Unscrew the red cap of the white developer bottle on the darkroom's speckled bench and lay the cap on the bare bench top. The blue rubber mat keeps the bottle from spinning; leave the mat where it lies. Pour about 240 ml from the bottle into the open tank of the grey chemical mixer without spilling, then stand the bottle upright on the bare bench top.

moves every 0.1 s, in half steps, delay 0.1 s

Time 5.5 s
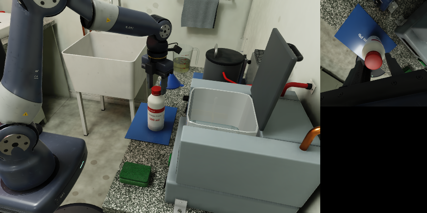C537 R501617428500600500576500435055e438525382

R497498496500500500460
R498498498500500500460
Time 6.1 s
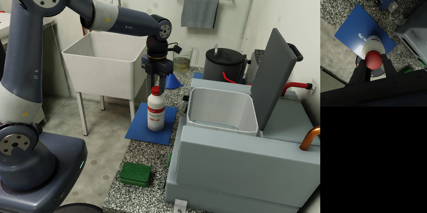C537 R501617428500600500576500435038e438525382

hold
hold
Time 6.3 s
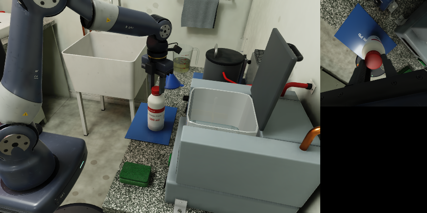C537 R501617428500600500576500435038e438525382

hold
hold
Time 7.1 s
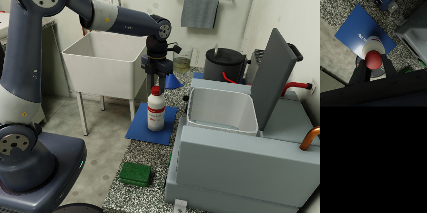C537 R501617428501600500577500436038e439525382

R500532498498430502500
R500532498496400501500
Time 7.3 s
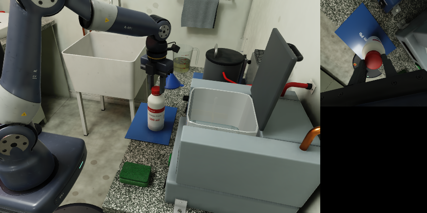C537 R501617428501600501586500449038e438525382

R500532498496388501500
R500532498496388501500
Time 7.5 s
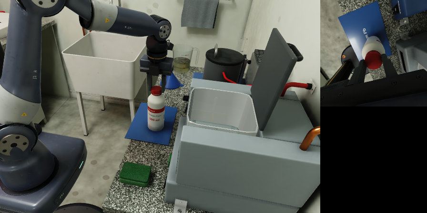C537 R501617428501600501599499486038e439525382

R500530498498388500500
R498528498498386500500
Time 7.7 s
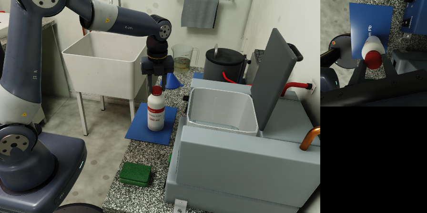C537 R502617428500600501596499527038e439525382

R498526498496386499500
R498526498496386499500
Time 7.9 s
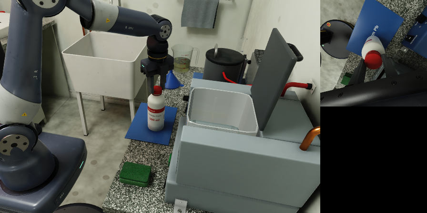C537 R502617428500600501577499564038e439525382

R498524498498388500500
R498522498498388500500
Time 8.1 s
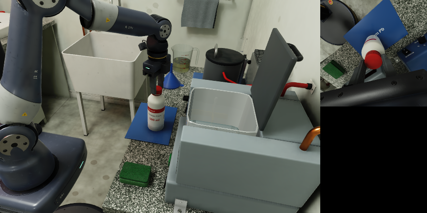C537 R502617428501600500545499589038e439525382

R495520497498386500500
R495518497498386500500
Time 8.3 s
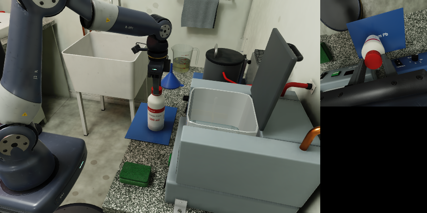C537 R502617428501600501505499600038e439525382

R497518496496388501500
R497516496496388501500
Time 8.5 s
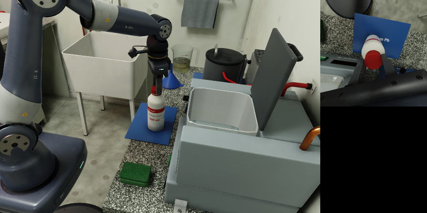C537 R502616429500600501464499593038e438525382

R497514494498386498500
R497514494498386498500
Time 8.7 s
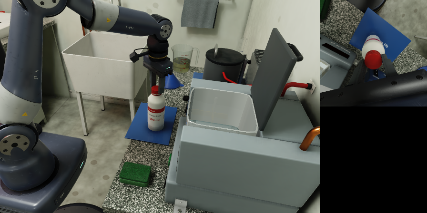C537 R502616429500600501429499571038e439525382

R497512494496386499500
R499512494495388497500
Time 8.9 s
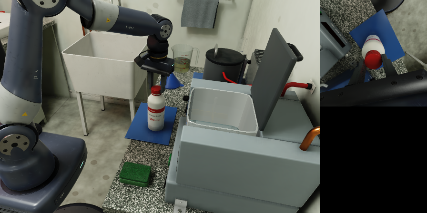C537 R501616429499600501407499536038e439525382

R499512494497388496500
R499512494497388496500
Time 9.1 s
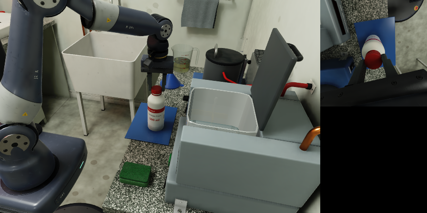C537 R501616429499600501400499495038e439525382

R501512496497388496500
R501512496499388496500
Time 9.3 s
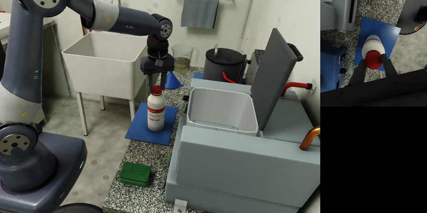C537 R501616429499600500411499455038e439525382

R501512496499388496500
R501512496501388496500
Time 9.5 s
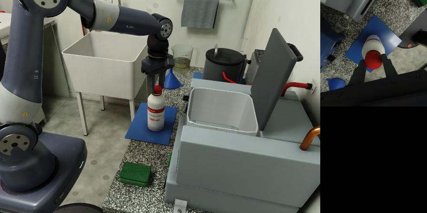C537 R501616428499600500437499422038e439525382

R499512496500388498500
R499512496500392498500
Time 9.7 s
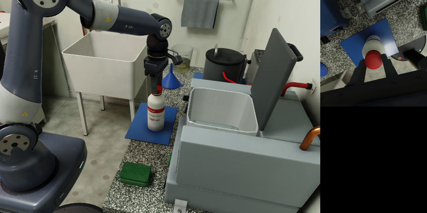C537 R501616428500600500474500404038e439525382

R501512496500406498500
R501510496500426498500
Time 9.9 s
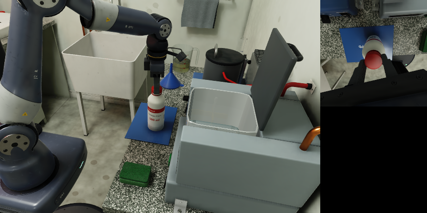C537 R501616428500600500512500401038e438525382

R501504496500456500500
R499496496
